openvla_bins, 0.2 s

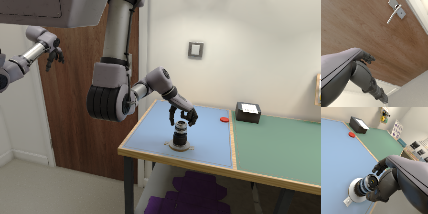R 89 65 928, -4 92 40, 100 1 9, 58, tips 13 10 124, 24 84 126, 5 82 125, -12 42 60, -28 39 54. L -564 -225 1175, -29 75 59, -23 54 -81, 96, tips 15 12 123, 26 -105 124, 5 -106 125, -16 -106 122, -40 -102 103. Base. Camera 544, 5 -91 -40

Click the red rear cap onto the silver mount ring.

128 115 123 128 128 128 161 128 129 128 128 127 127 128 127 128 128 127 131 128 127 131 128 128 128 128 128 128 255 128 128 128 128 128 128 128 128 128 128 128 128 128 128 128 128 128 128
